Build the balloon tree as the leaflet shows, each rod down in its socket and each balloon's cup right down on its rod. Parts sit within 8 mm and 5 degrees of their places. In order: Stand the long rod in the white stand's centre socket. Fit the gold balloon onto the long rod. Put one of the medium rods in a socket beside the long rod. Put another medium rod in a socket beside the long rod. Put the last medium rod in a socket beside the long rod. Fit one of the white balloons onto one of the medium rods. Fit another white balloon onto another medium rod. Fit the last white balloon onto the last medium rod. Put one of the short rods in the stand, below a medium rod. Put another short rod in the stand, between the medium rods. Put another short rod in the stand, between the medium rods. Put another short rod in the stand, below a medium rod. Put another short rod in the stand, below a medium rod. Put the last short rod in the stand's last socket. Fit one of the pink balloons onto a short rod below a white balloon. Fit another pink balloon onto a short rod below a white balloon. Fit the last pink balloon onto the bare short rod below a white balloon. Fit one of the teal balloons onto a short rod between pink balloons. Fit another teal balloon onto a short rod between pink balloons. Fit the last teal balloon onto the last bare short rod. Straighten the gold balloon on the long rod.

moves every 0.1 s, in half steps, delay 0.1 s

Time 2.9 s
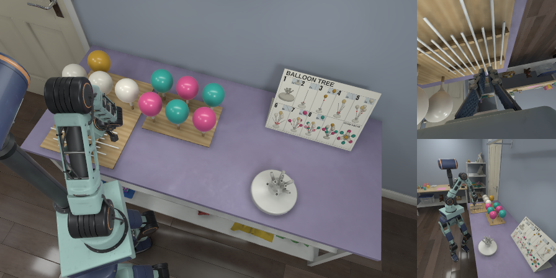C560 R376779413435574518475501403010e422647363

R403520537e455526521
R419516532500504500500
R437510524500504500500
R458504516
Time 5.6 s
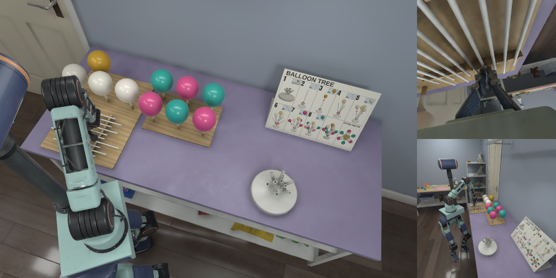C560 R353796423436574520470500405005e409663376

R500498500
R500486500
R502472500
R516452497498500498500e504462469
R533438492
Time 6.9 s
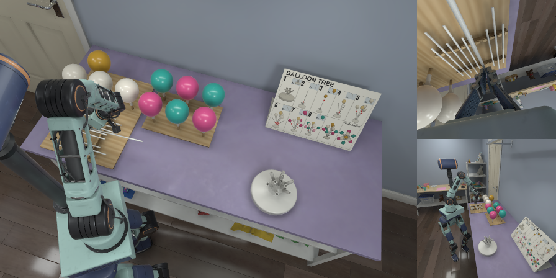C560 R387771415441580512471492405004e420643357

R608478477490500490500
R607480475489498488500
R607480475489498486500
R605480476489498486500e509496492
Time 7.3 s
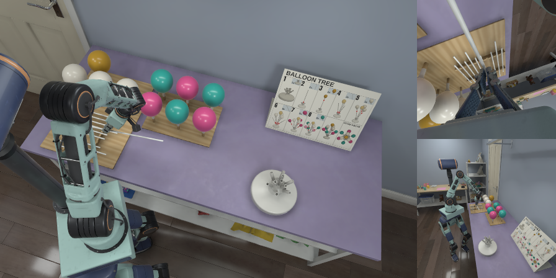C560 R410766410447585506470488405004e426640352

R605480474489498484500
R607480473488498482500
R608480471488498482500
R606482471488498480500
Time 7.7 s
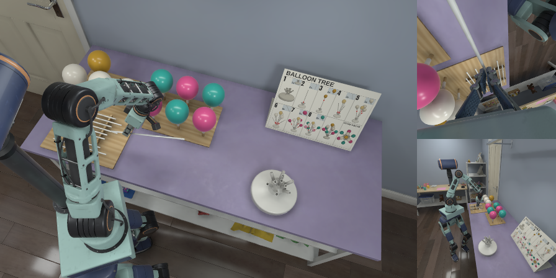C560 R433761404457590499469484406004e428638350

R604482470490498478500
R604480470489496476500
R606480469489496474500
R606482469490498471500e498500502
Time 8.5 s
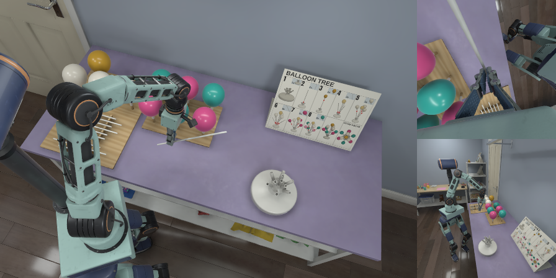C560 R479752389491598484466482408004e431637348

R607482465492498467500
R603484466492496467500
R607484465494496467500
R605484465494496469500
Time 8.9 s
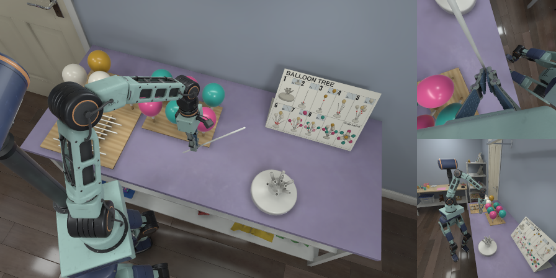C560 R501748381513597478463484408004e431638349

R605486465496496468500
R608486467496496468500
R606488467496498470500
R608490467496498470500
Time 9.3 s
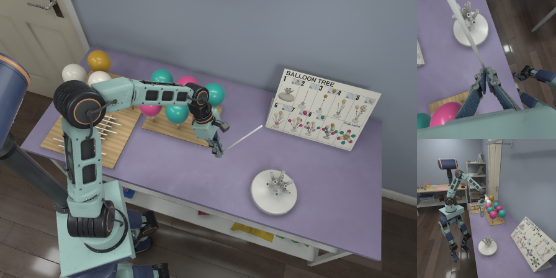C560 R524745374535590475463489408004e433639351

R610492469497496472500
R608492469497496474500
R606494471497496476500
R607496473497496476500
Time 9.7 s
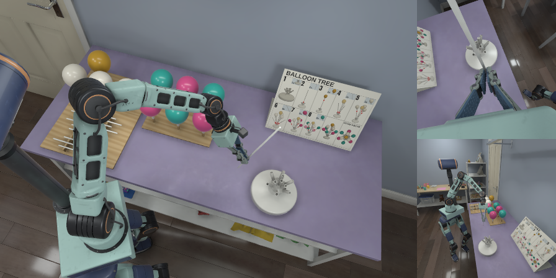C560 R547743366552581473462494408004e438644358

R609498473498496478500
R607500475500494480500
R594502480499494484500
R575502486499496486500
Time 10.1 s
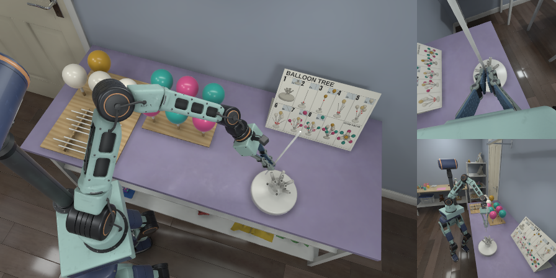C560 R570742360564572474464498407004e449652363

R553502492500498490500
R534502496501498494500
hold
R504500499
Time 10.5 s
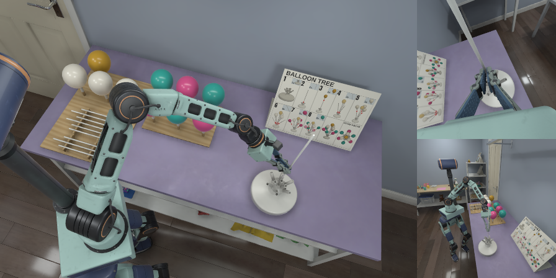C560 R583743358569567475466500406004e456656365

R500500500
hold
hold
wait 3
R498508498498498500500
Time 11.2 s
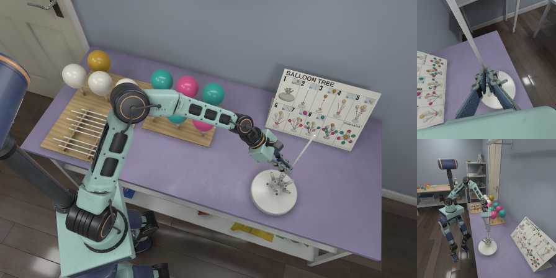C560 R583743357570567475466500406004e456656365

R495514495
R497516494498498500500
R497516496
R500518498
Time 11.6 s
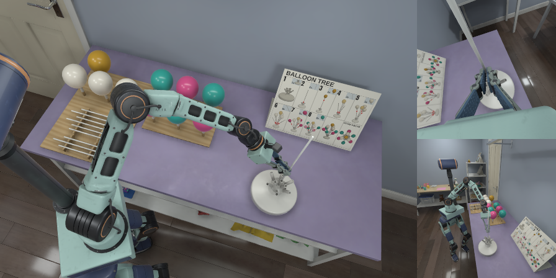C560 R582745357570567475467499405004e456657366

R500520500
R500524500
R500528500
R500530500
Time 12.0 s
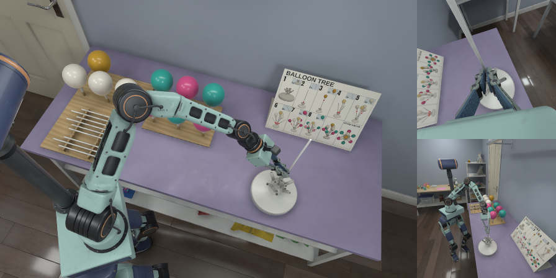C560 R582750356570567475467499405004e457660368

R500530500
R500524500
R500516500
R500510500
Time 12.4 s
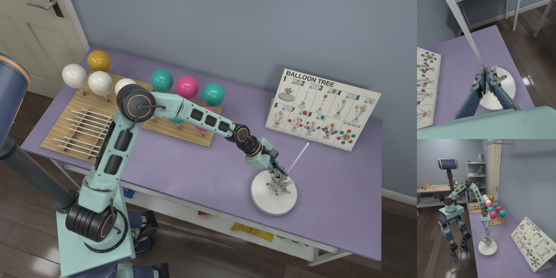C560 R582756356570567475467499405004e458663370

hold
hold
R500506500500500500511
hold
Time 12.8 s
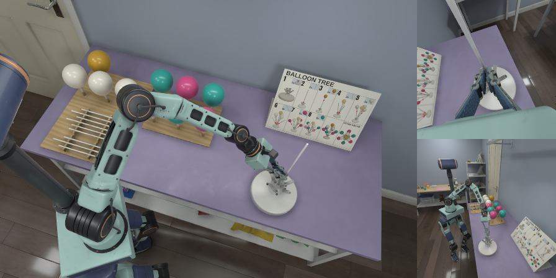C560 R582756356570567475467499405004e458664371

hold
hold
R494494503
R485486507
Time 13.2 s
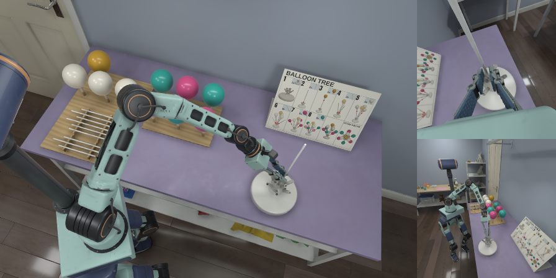C560 R582757356570567475467499405017e458664371

R473476509
R464466513500498502500
R454466527501492506500
R445472551502482510500
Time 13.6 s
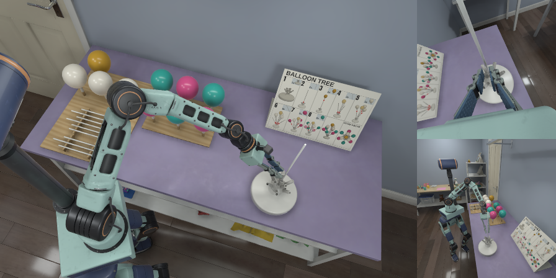C560 R576751359570567476469499405017e452660370

R436480571505474513500
R434486580505468515500
R432490582505466517500
R431492585505466517500
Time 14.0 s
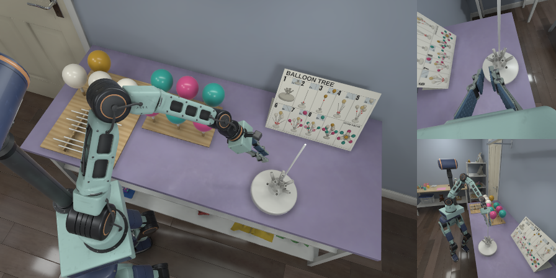C560 R562747375566575493489500401017e445648361

R429492585503466518515
R427494585503468518500
R425494584503470516531
R422494580503470514500
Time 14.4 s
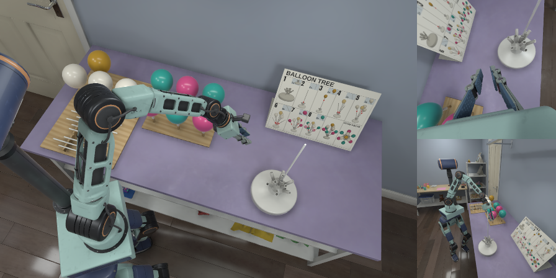C560 R546746393556582510513503401029e444640349

R420492581502472512528
R419492577502474508500
R415494576500476508523
R414494572497478507500
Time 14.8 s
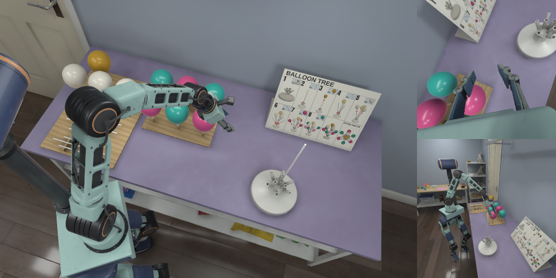C560 R528744411547586521533505406065e442637345

R414492570499478504523
R411492568498480502500
R409492566498480502524
R409494566498482502500
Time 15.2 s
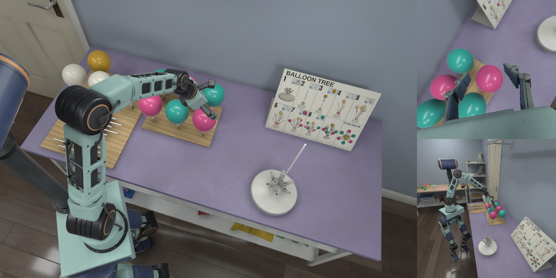C560 R509742426541587526547504412094e437637345

R408494563496482501520
R410494560498482500500
R405494559498482500500
R405494559498482498500
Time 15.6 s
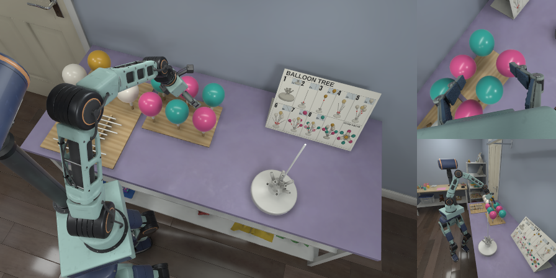C560 R489741440537588530559503419118e432637348

R405494557498482498500
R401496558500484500500
R405496555500484500500
R402496553500482498500
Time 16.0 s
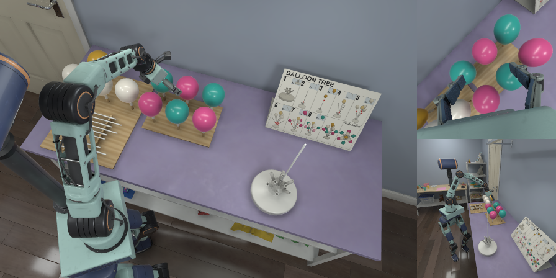C560 R468740452534588533569501427118e426639352

R402498552502480500500
R400500550502480500500
R401500548502480500500
R400502550502480500500
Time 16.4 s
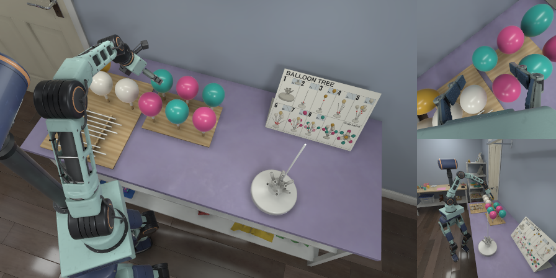C560 R447739464530588538578500438118e420642356

R397504548504480501500
R399506546504480501500
R399508544504478499500
R400514544504478499500
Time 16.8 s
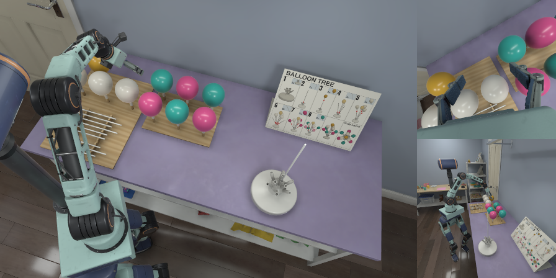C560 R425740474523587543587501451118e414647361

R399516544506480501500
R399520544506480499500
R398524542507480497500
R402528539507480497500
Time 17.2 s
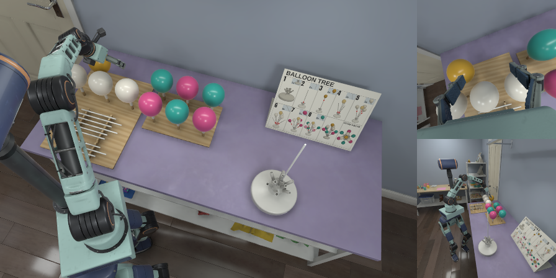C560 R402745484517585549594501465118e407654367

R409530536508482498500
R423530531506484499500
R443524523506488497500
R462516515
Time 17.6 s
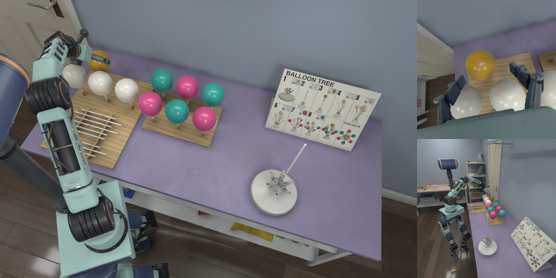C560 R384751492513583554597500477118e400663373

R481506508502496500500
R494502503
hold
R500500500
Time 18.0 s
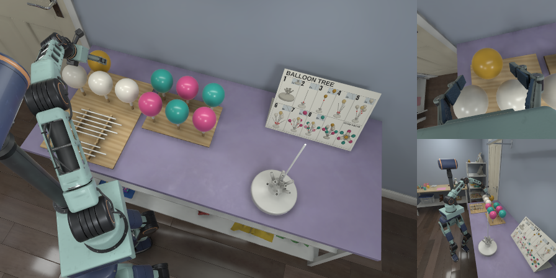C560 R380752493512582556598500479118e397666375

hold
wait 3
R504514511
R511530524
R513550538
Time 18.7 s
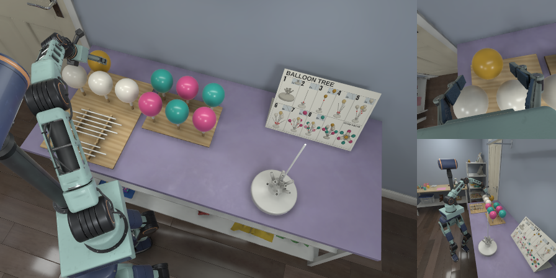C560 R380753494512582556598500479118e397667375

R513558544
R510556539
R508544531
R503524518
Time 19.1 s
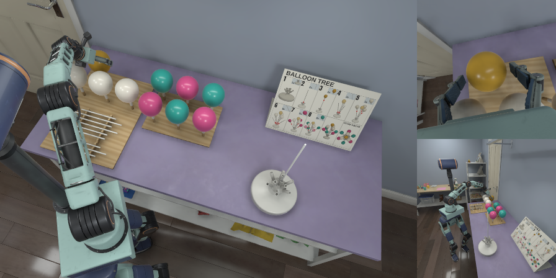C560 R383765502512583555598499479118e398680383

R502512508
hold
R500500502
hold
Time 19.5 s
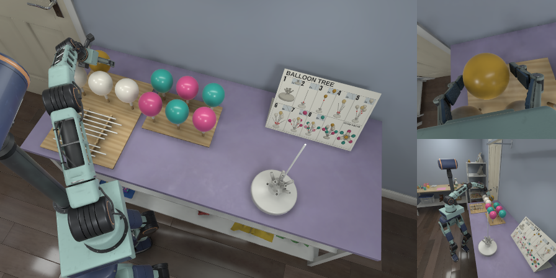C560 R384769505512582556598500479118e398684385

R500500500500500500475
hold
hold
hold
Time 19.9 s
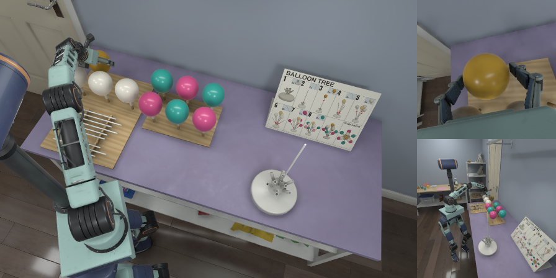C560 R384769505512582556598500479113e398684385

hold
hold
hold
hold
